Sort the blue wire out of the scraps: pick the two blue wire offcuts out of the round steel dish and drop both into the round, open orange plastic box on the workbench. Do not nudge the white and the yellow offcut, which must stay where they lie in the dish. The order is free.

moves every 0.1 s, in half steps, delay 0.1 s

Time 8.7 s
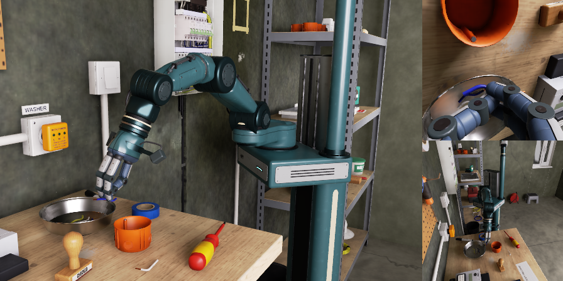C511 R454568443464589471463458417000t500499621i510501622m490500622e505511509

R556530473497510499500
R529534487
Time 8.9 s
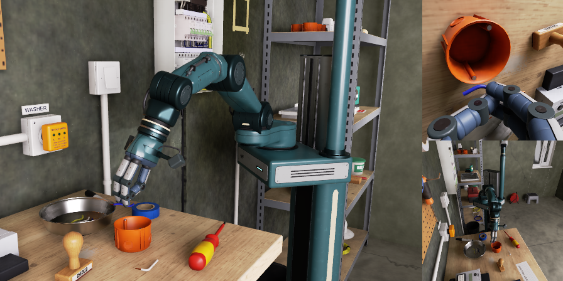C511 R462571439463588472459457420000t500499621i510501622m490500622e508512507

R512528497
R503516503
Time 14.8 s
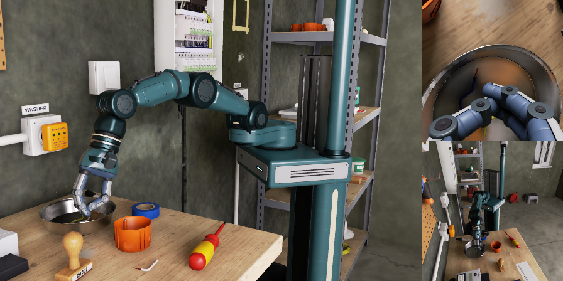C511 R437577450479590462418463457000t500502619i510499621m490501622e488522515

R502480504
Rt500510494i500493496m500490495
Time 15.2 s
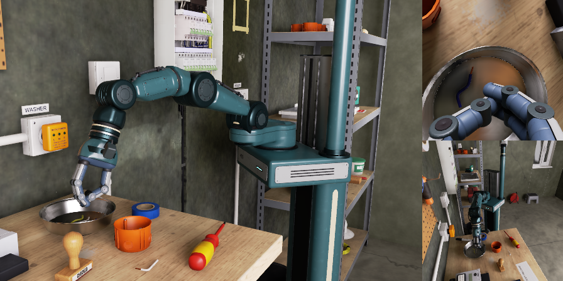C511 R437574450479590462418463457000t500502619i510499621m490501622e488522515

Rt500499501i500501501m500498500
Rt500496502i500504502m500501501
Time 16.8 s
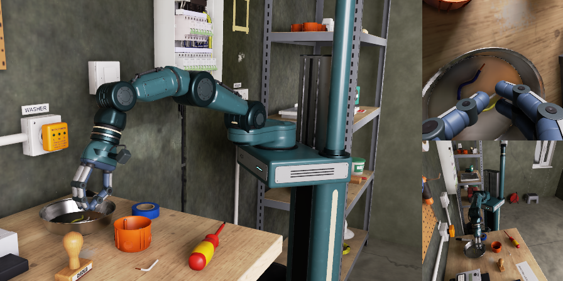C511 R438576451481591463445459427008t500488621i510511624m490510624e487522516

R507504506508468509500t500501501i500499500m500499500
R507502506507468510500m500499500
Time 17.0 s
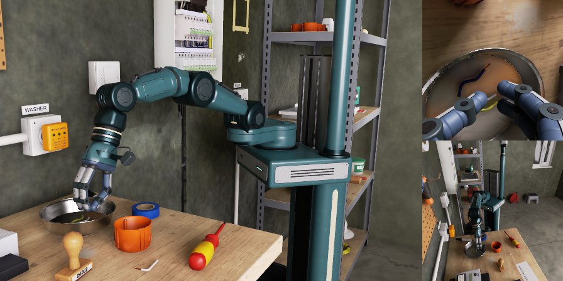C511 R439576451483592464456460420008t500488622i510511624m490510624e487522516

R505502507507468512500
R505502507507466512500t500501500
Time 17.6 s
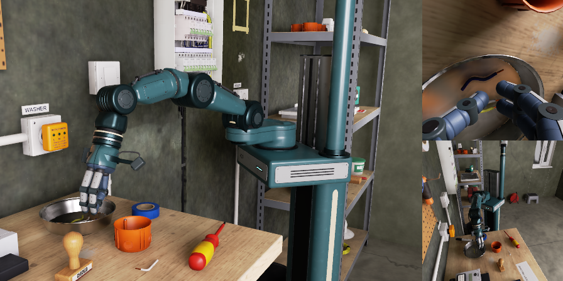C511 R440578452484592465493464407006t500490622i510509623m490509624e486523516

R505500507504484505500
hold
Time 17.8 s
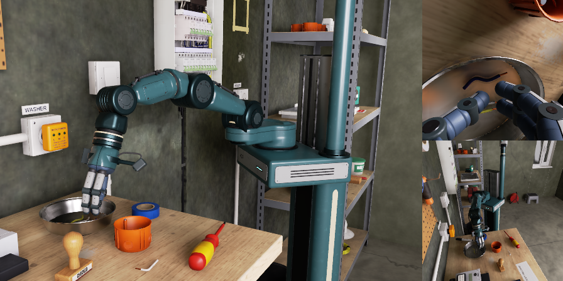C511 R440578452485593466502466406005t500490622i510509623m490509624e486523516

hold
hold
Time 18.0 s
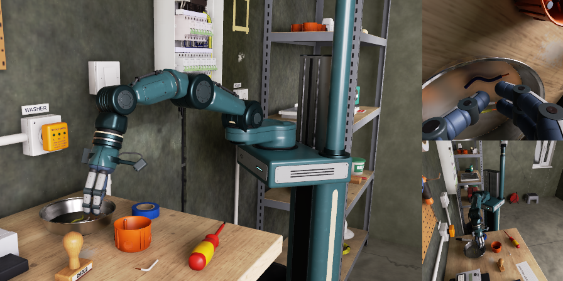C511 R440578453485593466503466406005t500490622i510509623m490509624e486523516

R503506503499498503500
R503512503
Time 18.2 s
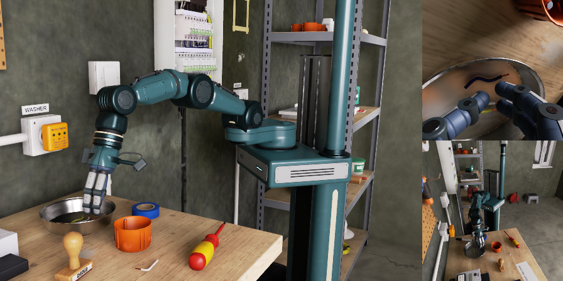C511 R441579452485593466504466406005t500490622i510509623m490509624e486523517

R502514504
R502514504500498500500
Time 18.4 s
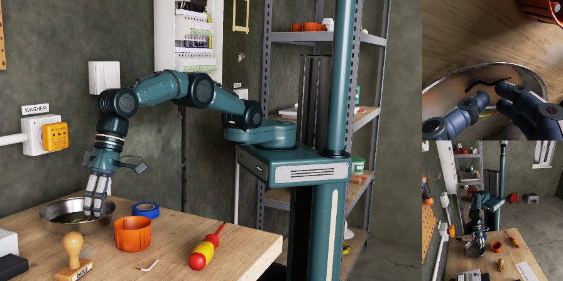C511 R440580452484593466504466406005t500490622i510509623m490509624e486523517

R502512504
R502508504
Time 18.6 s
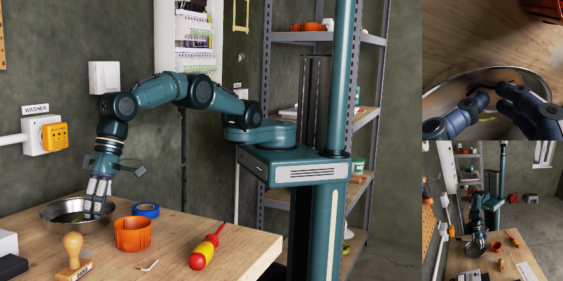C511 R440582452485593466505466406005t500490622i510509623m490509624e486524517

hold
R503500503
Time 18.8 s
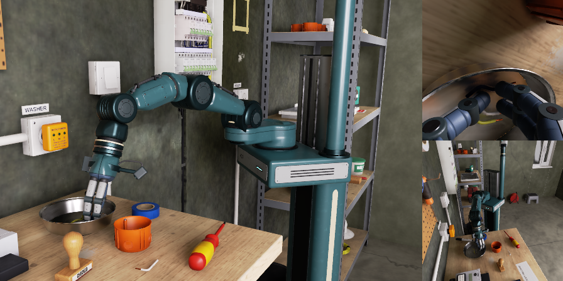C511 R440583453485593466505466406004t500491622i510509623m490509624e486524517

hold
Rt500499501
hold
Rt500502501i500497500m500495499
R502502504t500504500i500496500m500494499
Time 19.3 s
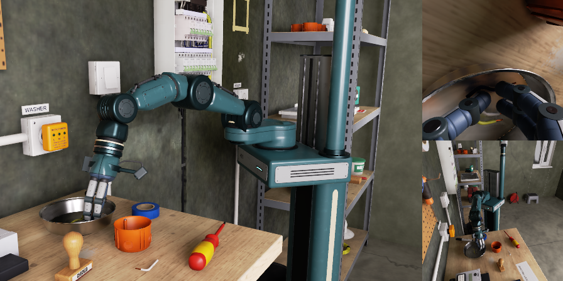C511 R440582453485593466505466406003t500492622i510509623m490509624e486524517

Rt500504500
R502504504t500503500i500496500m500496500
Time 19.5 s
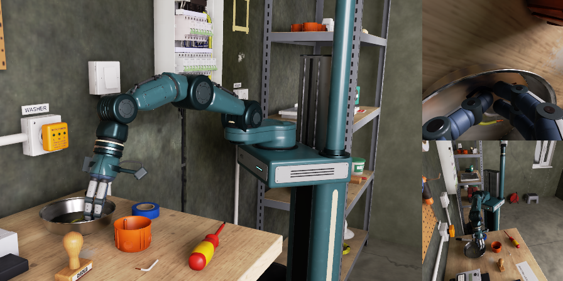C511 R440583453485593466505466406000t500495622i510506623m490505623e486524517

Rt500504498i500497498m500496498
R503502503t500511494i500490495m500490495
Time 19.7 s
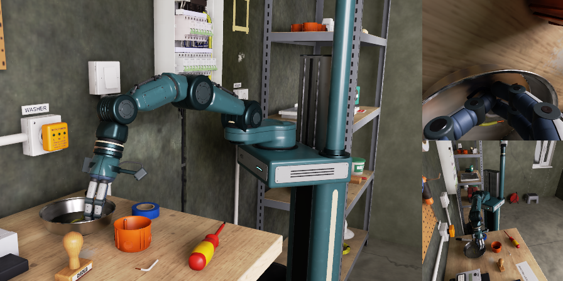C511 R440583453485593466505466406000t500497621i510505623m490504623e486524517

R503500501t500519488i500484491m500483491
R503494501i500485493m500485492
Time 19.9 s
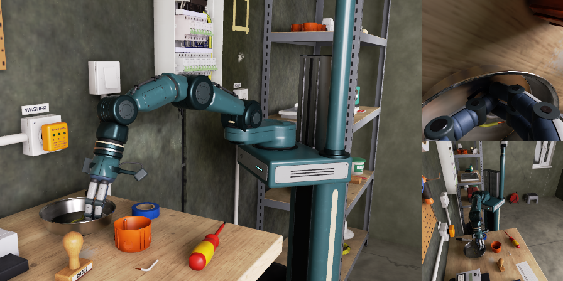C511 R441583452485593466505466406000t500500620i510502621m490502622e486524517

R502488504t500515491i500488494
R502478504t500514491
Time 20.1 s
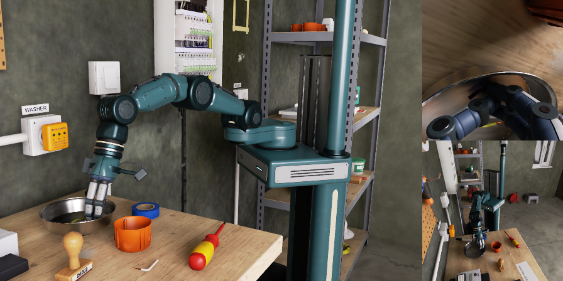C511 R441583452485593466505466406000t500500620i510502621m490500621e486524517

R502470504
R502466504
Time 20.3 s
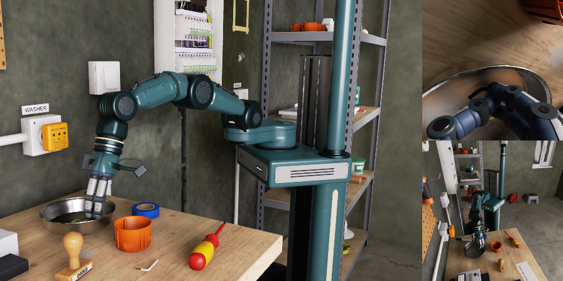C511 R440580452485593466505466406000t500500620i510502621m490500621e486523517

R502468506
R502474504
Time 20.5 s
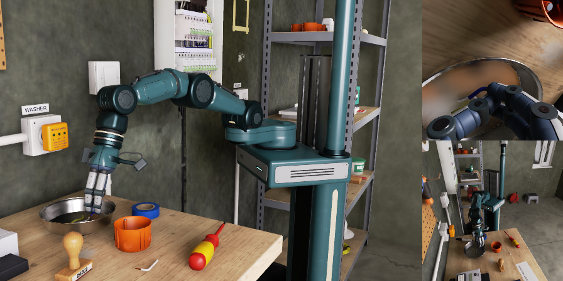C511 R440576452485593466505466406000t500500620i510502621m490500621e486522517

R503480503
hold
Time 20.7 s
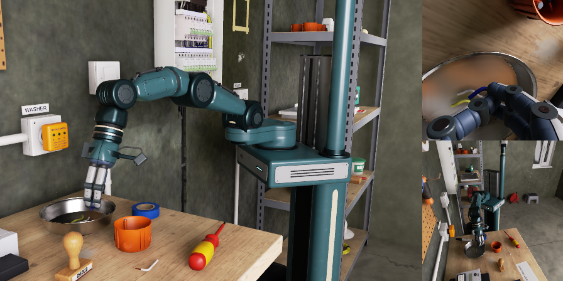C511 R440574452485593466505466406000t500500620i510502621m490500621e487522516

hold
hold
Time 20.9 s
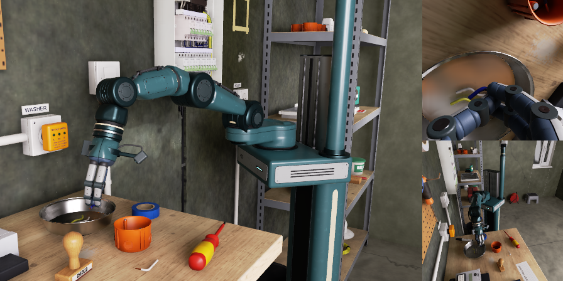C511 R441574452485593466505466406000t500500620i510502621m490500621e487522516

R507484501498500501500
R519470494496502502500
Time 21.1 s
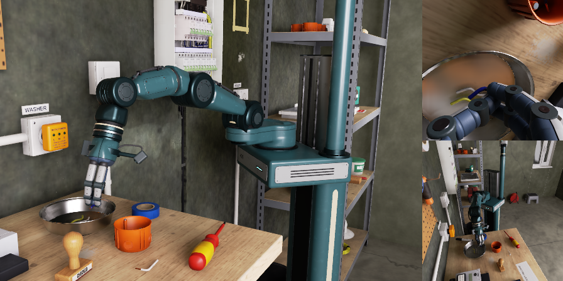C511 R441573452485593465505466406000t500500620i510502621m490500621e487522516

R545468478494502501500
R567476462492502501500
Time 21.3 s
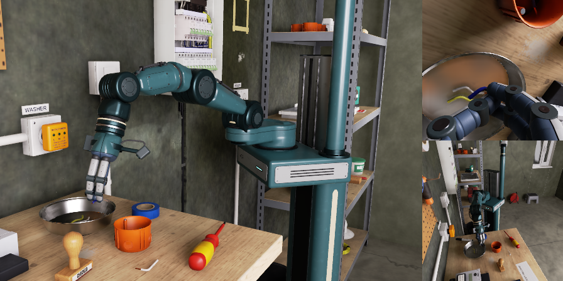C511 R445570450484592464504464407000t500500620i510502621m490500621e490518516

R580488452490502502500
R581500451490502502500
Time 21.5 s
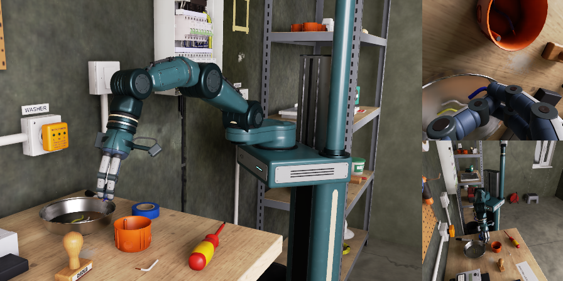C511 R453568444483590461504461408000t500500620i510502621m490500621e494515515

R567516462492502501500
R546530476494502501500
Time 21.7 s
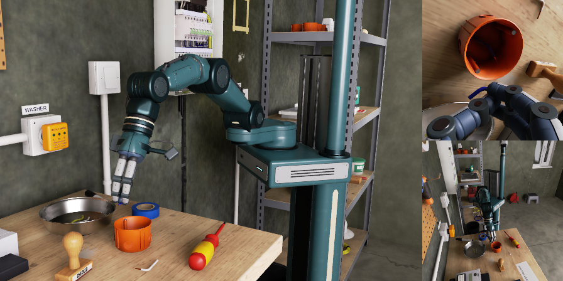C511 R460570440482589458503458409000t500500620i510502621m490500621e498513514

R525534487
R510526498
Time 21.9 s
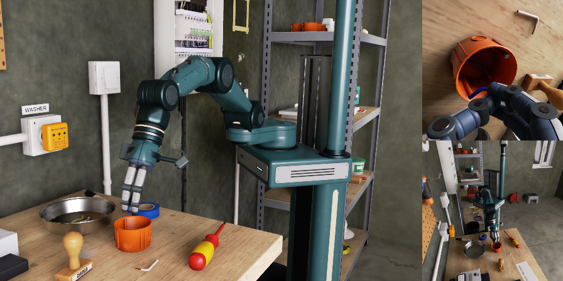C511 R463574438482588457503457410000t500500620i510502621m490500621e499514513

R503514503
hold
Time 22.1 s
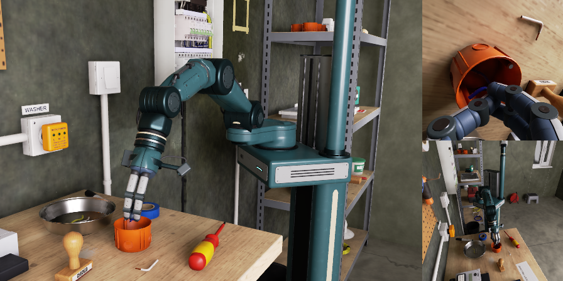C511 R463576437482588457503457410000t500500620i510502621m490500621e499514513

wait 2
Rt500512493i500490495m500491495
Rt500502497i500498498m500499498
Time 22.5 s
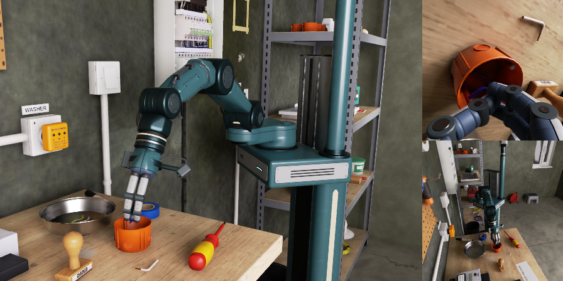C511 R463576437482588457503457410000t500500620i510502621m490500621e499514513

Rt500491502i500508501m500509501
Rt500486503i500511502m500512502
